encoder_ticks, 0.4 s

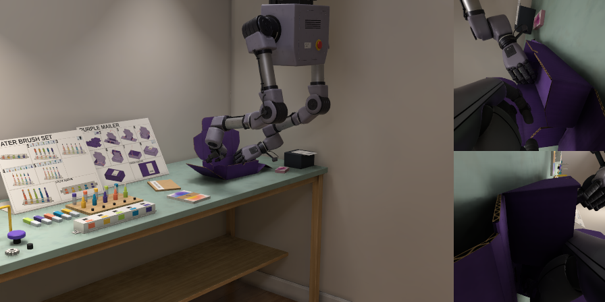R joints -14 -6 81 67 -40 -156, 381 -87 21, 79 3 -62, -1 100 3, 0, tips 16 47 120, 21 59 125, 5 57 124, -12 55 121, -30 56 109. L joints -23 4 103 61 -52 -130, 343 159 90, 68 -9 -73, 3 100 -9, 11, tips 15 -27 109, 22 -62 110, 5 -45 70, -12 -41 62, -27 -39 56. Torso joints 751. Base. Camera -1494 2268 693, 63 -76 -19, -77 -64 0
1891,1981,2965,2806,1593,271,0,16,47,120,21,59,125,5,57,124,-12,55,121,-30,56,109,1783,2097,3225,2744,1460,571,11,15,-27,109,22,-62,110,5,-45,70,-12,-41,62,-27,-39,56,751,0,0,2048

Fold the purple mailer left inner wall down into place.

1886,1990,2941,2884,1607,183,0,21,77,100,19,36,114,5,46,119,-12,51,119,-30,54,108,1776,2108,3238,2743,1452,595,7,15,-30,108,22,-62,110,5,-44,74,-11,-40,66,-27,-38,59,750,0,0,2048
